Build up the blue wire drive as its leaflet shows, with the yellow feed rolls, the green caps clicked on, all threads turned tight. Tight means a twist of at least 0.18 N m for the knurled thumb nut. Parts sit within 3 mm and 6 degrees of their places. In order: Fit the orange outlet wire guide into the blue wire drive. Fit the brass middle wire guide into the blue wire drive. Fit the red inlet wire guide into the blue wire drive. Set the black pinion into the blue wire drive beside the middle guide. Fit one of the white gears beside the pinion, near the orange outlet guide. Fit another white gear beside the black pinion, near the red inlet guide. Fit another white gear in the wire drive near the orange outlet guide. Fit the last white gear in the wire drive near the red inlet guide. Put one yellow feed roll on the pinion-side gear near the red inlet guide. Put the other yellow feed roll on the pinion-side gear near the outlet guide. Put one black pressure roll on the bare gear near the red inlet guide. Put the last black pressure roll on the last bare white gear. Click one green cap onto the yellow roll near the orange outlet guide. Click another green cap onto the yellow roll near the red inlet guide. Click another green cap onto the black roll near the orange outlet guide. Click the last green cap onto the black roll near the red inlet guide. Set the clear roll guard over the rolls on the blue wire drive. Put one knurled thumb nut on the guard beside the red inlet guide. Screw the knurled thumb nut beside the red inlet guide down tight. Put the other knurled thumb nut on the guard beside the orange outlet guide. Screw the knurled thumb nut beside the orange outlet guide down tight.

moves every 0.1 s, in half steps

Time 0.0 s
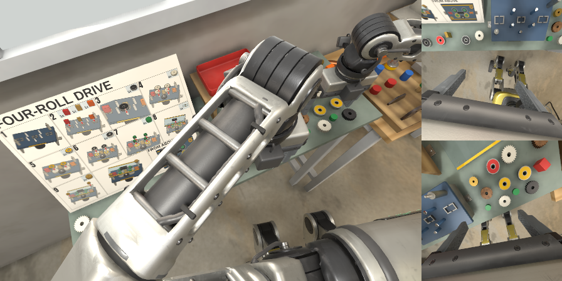C562 R572627339500600500598500518110e643584333 L516597287500600500598500519110e471554232

hold
B500500505
B500500518
B500500535
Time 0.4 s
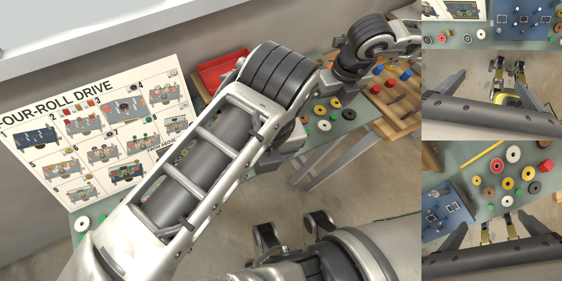C562 R570627338500600500598500520110e641584335 L515597286500600500598500521110e471554229

R498500500 L498500498 B500500550
B500500560
R498500500 B500500564
B500500563
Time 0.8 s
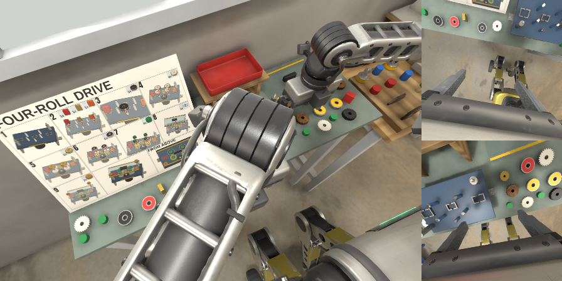C562 R550627333500600500592500539110e624584343 L506597271500600500592500540110e474554210

B500500558
B500500547
B500500532
R502500500 B500500515
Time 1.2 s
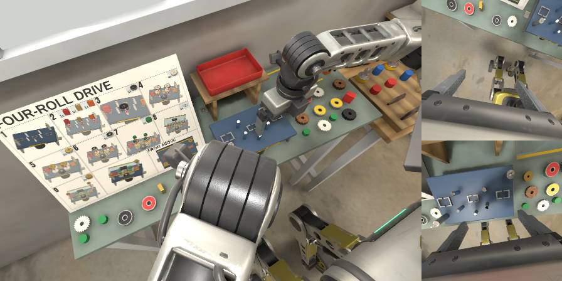C562 R539627328500600500586500551110e608584347 L503597261500600500586500551110e480554194

L502500502
hold
hold
R500500500
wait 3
L498500500
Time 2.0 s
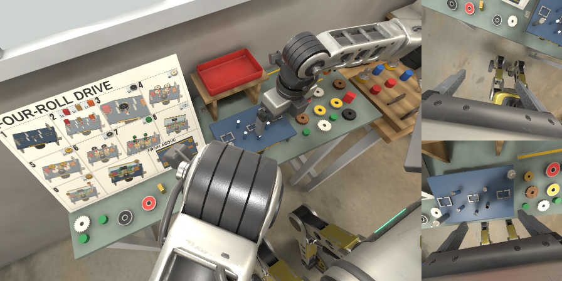C562 R539627328500600500586500551110e608584347 L503597261500600500586500551110e480554193

L492498499502498498500
L484496499504494498500e499510486
L478496498506492499500e500512482
L474496498508490497500e498516478
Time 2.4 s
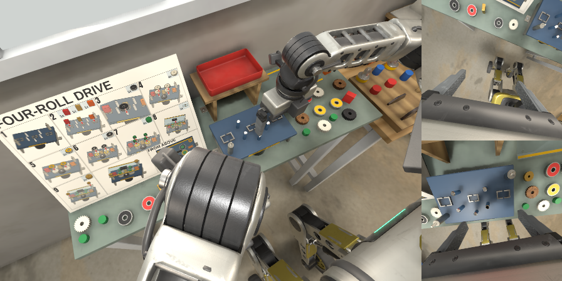C562 R539627328500600500586500551110e608584347 L500597261501600503584497554110e480556191

L468498495509488495500e496522474
L463498493511488495500e495530471
L457498492511486495500e493534471
L455500492511486493500e493536471
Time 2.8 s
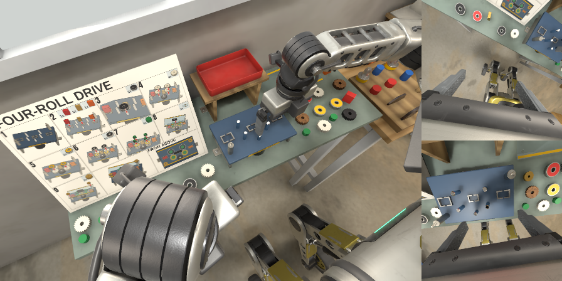C562 R539627328500600500586500551110e608584347 L492596259505599511578489561110e478562185

L451506491513486491500e491544471
L449510491513486491500e488550473
L451516491513488489500e488552479
L450520495511488487500e486556483
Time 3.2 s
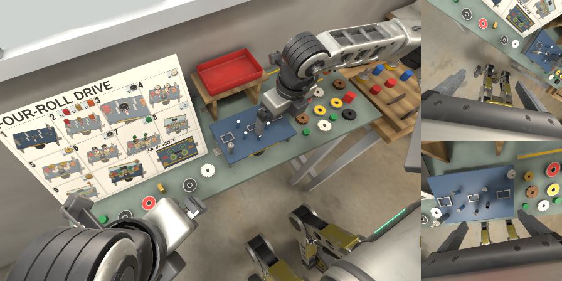C562 R539627328500600500586500551110e608584347 L481598257511597521570477567110e476573179

L452526500509490487500e481558492
L455532504509494489500e480560496
L461538508507496489500e480558504
L464542515505498488500e477558514
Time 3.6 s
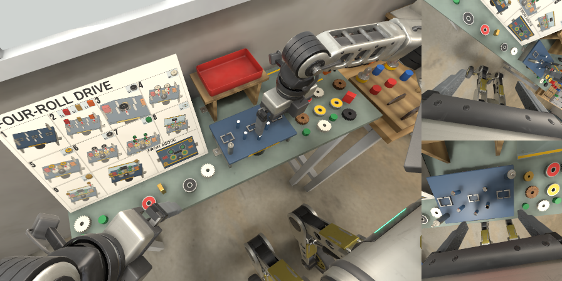C562 R539627328500600500586500551110e608584347 L472604258518594529564466569110e471586178

L470544523503502490500e474556522
L475544530503504492500e471548531
L483544537501506494500e474544540
L488542541496510496500e474538546
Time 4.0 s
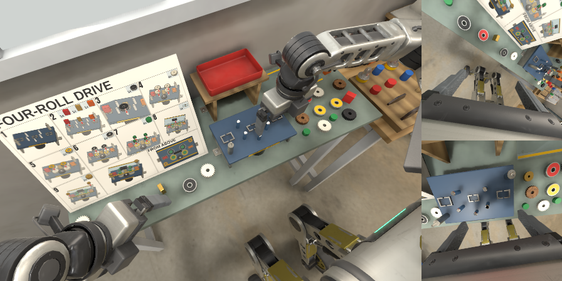C562 R539627328500600500586500551110e608584347 L466614264527591531563459566110e466597185

Re500496498 L492542543494512499500e475528552
L494538546494512503500e475520552
Re500502500 L495532550493514507500e479510558
Re502500500 L498528548491514509500e481500556
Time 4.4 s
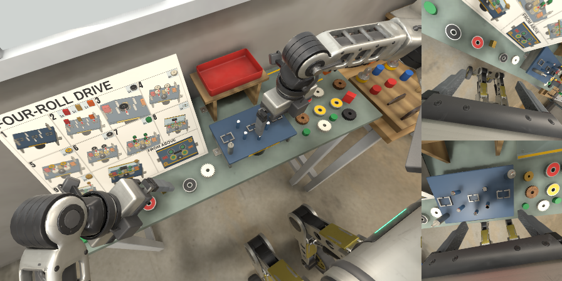C562 R539627328500600500586500551110e608583347 L464623274528593523570463562110e460602197

L498524544491512511500e483494555
Re500500500 L498520540489512513500e487488553
Re500502500 L497514536489512515500e491482549
L495508532491510515500e494482544
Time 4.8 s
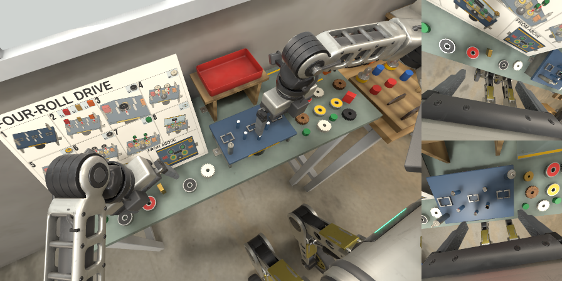C562 R539627328500600500586500551110e608583347 L464627283521597513578475557110e457599209

L493506528491508515500e496478540
L492504523490508517500e499474538
L492500519492508517500e499478528
L491498515493506515500e500480524
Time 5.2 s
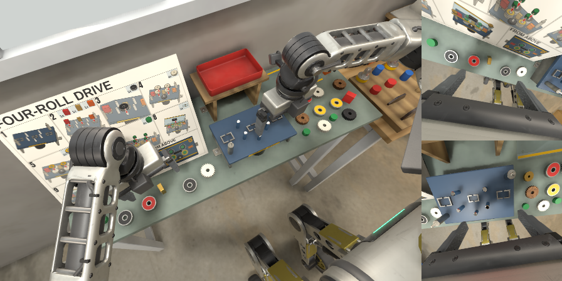C562 R539627328500600500586500551110e608583347 L462628289509599505584489553110e457594217

L491498513493504513500e502476524
L493498511495502510500e503480516
L493496507497502508500
L496496504497502506500
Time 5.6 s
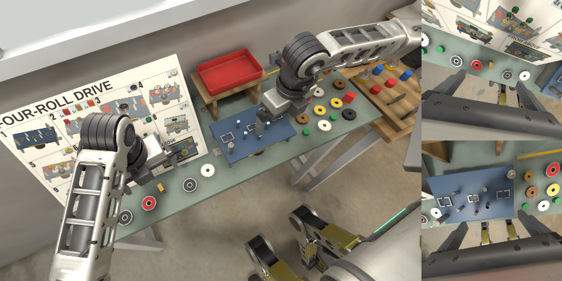C562 R539627328500600500586500551110e608583347 L460627291501600501586498551110e457590221

hold
hold
hold
R507498509500506500497 L500508500500494500489
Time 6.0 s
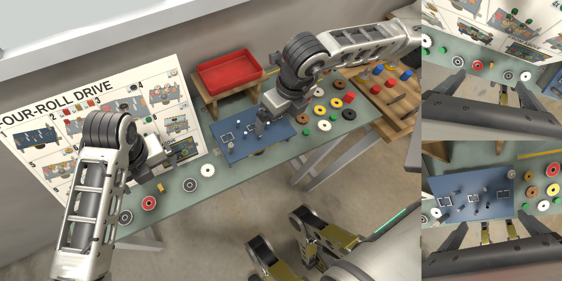C562 R539627328500600500586500551110e608583347 L460627291500600500586500551110e457590221

R518496522500514500489 L500520500500484502460
R534494541500526500500 L500538500500472502469
R549492557500538500490 L498550500502462500466
R562492570500548500500 L498556500502456500500
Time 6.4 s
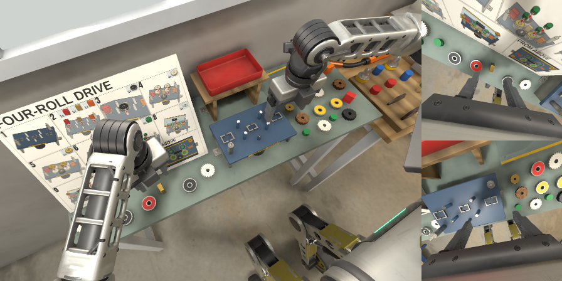C562 R546626337500600500594500533089e616583349 L460635291500600500574500567039e457593220

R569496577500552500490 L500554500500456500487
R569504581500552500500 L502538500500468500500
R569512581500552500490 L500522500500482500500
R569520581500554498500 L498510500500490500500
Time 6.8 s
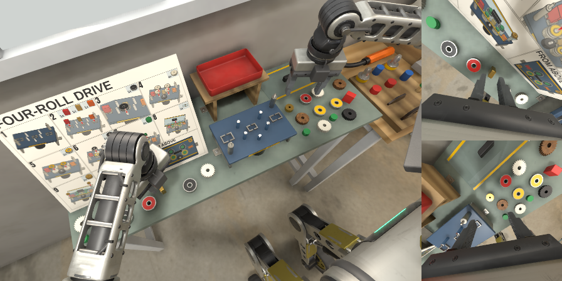C562 R561627354499600500600501494069e632586350 L460643291499600500556500583026e457596220

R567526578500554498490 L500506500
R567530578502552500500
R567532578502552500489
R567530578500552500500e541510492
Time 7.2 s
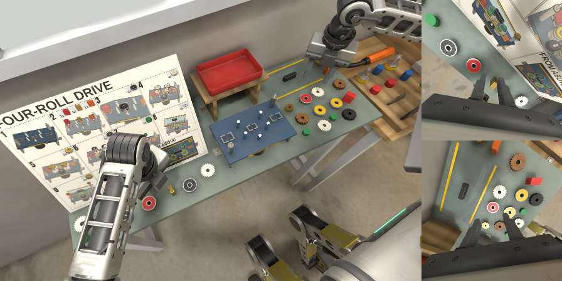C562 R576633371500600500589500455048e644590349 L460644291499600500554500584026e457596219

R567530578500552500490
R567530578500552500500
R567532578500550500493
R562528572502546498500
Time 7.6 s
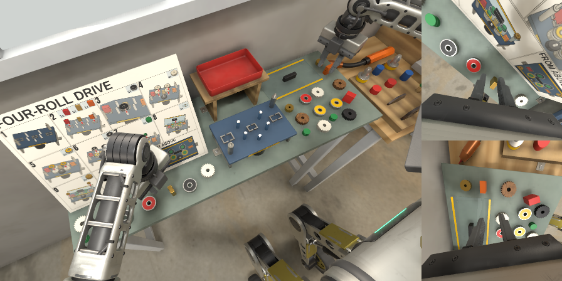C562 R591640389500600499565500424031e650593348 L460644291499600500554500584026e457596219

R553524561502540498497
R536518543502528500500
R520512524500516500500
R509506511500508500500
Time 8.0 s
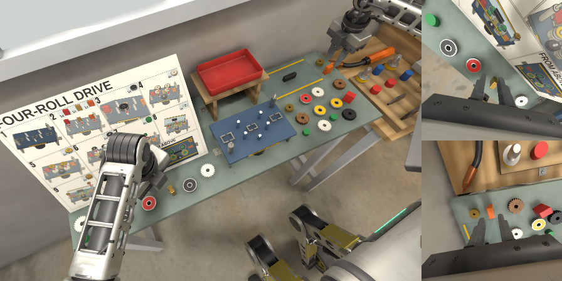C562 R599644398500600500547500412028e650595348 L460644291499600500554500584026e457596219

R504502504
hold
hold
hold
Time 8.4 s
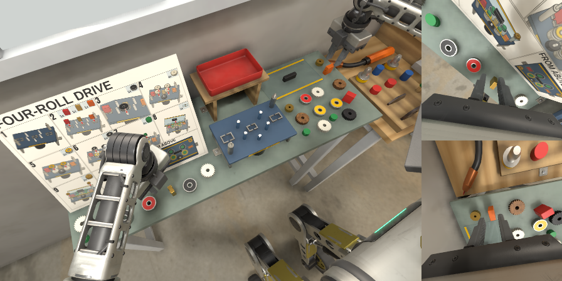C562 R600644399500600500545500411028e650595348 L460644291499600500554500584026e457596219

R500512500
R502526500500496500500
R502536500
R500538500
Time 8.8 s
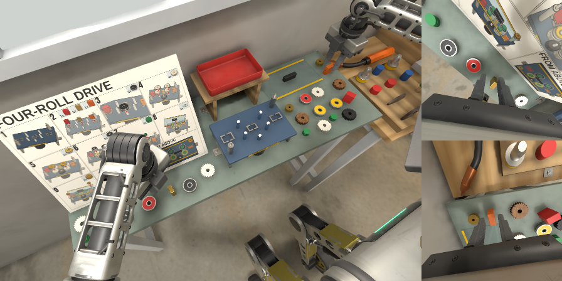C562 R600649399500600500547500412028e651596348 L460644291499600500554500584026e457596219

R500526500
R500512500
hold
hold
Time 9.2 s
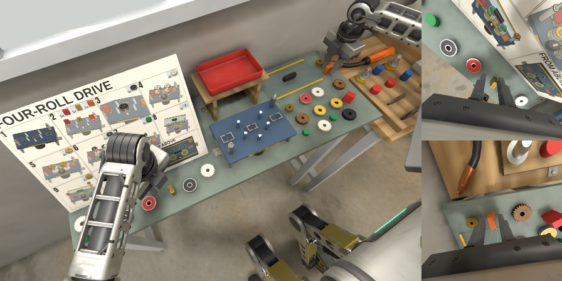C562 R600653399500600500547500412028e651598348 L460644291499600500554500584026e457596219

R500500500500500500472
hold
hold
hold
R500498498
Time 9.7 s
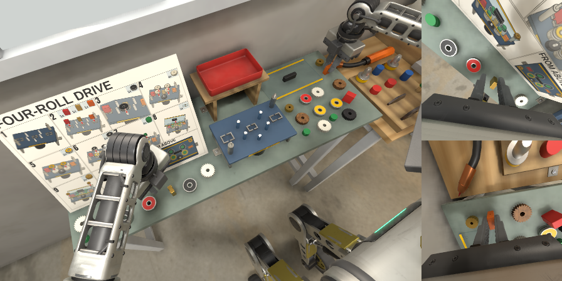C562 R600653399500600500547500412013e651598348 L460644291499600500554500584026e457596219

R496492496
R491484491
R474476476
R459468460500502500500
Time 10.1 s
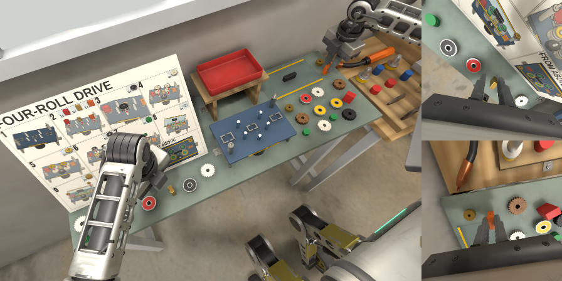C562 R596649395500600500546500411013e651597348 L460644291499600500554500584026e457596219

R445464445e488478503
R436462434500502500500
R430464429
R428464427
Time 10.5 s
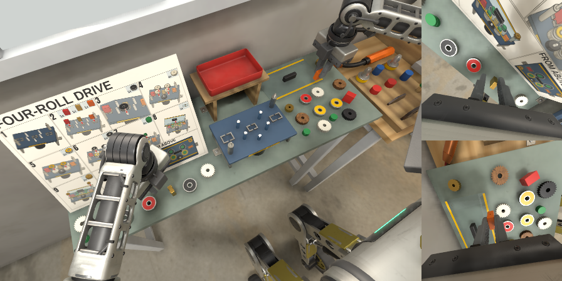C562 R582641381500600500545500411013e647593349 L460644291499600500554500584026e457596219

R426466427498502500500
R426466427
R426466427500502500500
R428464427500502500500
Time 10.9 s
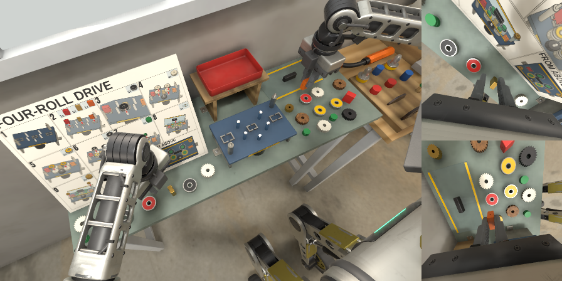C562 R566633365501600500544500410013e637589350 L460644291499600500554500584026e457596219

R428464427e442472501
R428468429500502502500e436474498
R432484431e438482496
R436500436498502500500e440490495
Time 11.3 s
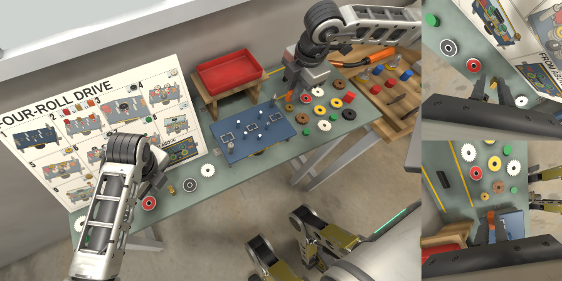C562 R551628349500600500543500410013e624584350 L460644291499600500554501584026e457596219

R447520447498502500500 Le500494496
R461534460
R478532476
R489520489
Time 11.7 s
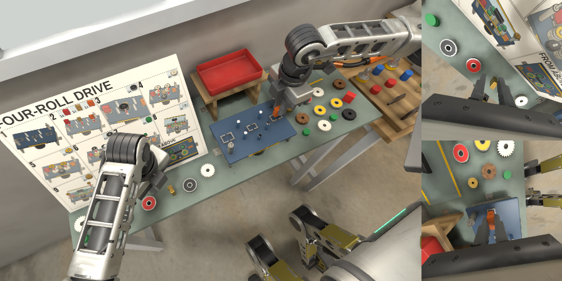C562 R543634342500600500542500409013e615585349 L460644291500600500554500584026e457595219

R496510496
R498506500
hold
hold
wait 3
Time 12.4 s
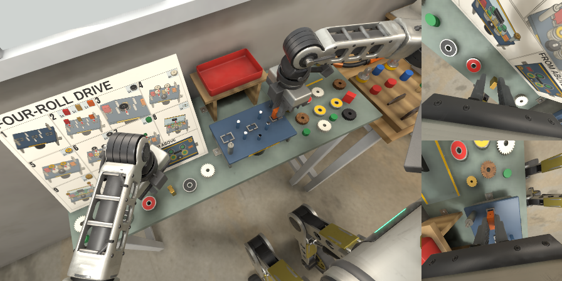C562 R543635341500600500542500409013e614586349 L460644291499600500554500584026e457595219

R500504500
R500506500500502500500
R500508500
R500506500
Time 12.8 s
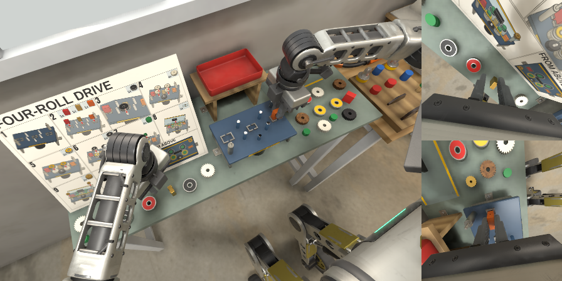C562 R543636341500600500541500409013e614586349 L460644291499600500554500584026e457595219

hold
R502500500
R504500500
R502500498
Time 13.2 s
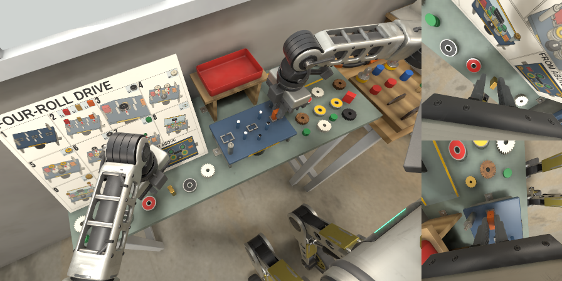C562 R543636341500600500541500409013e615586350 L460644291499600500554500584026e457595219

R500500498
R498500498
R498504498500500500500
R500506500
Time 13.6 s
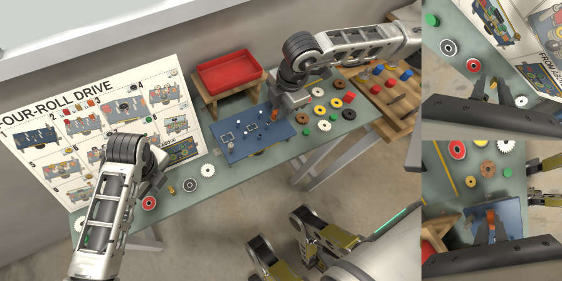C562 R543637341500600500541500409013e614586350 L460644291499600500554500584026e457595219

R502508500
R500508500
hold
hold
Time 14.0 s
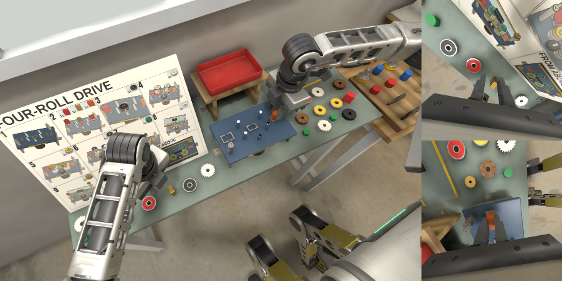C562 R543638341500600500541500409013e614587350 L460644291499600500554500584026e457595219

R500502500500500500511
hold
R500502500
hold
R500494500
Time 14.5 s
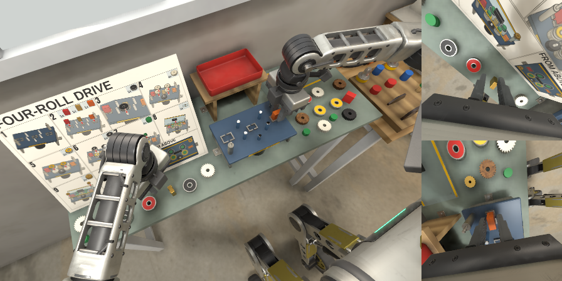C562 R543638341500600500541500409024e615587350 L460644291499600500554500584026e457595219

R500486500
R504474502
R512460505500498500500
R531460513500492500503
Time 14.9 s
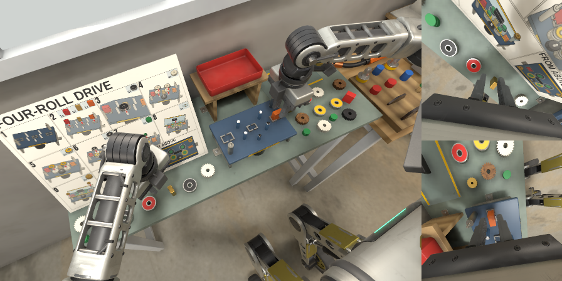C562 R544632342500600500542500409024e616585349 L460644291499600500554500584026e457595219

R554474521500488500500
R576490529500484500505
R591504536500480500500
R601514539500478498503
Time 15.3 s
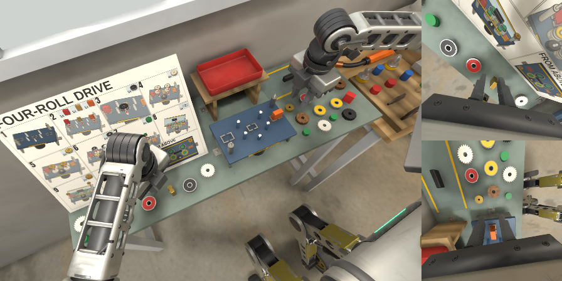C562 R560629348499600500552501415030e631586350 L460644291500600500554500584026e457595219

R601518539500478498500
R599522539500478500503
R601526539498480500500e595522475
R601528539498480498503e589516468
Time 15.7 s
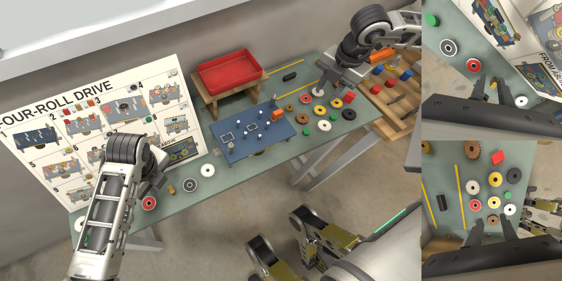C562 R579634356499600500564501423036e653591347 L460644291500600500554500584026e457595219

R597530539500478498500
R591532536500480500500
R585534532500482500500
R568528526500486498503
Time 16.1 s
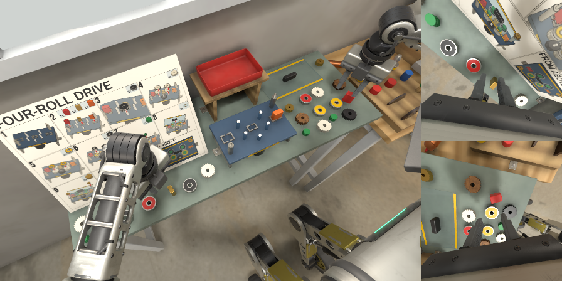C562 R602641365499600500576500435039e669596338 L460644291500600500554500584026e457595219

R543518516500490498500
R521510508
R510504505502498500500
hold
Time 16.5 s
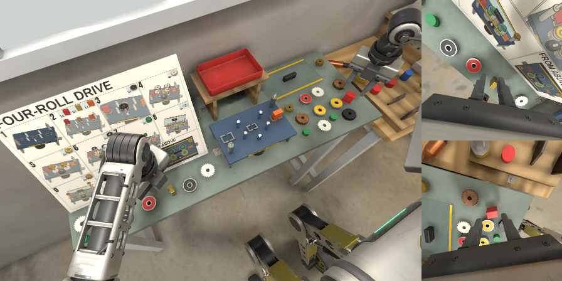C562 R609644367500600500579500439042e673597336 L460644291499600500554500584026e457595219

hold
R500500500
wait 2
L508504501500508500500
L516508499500514500500
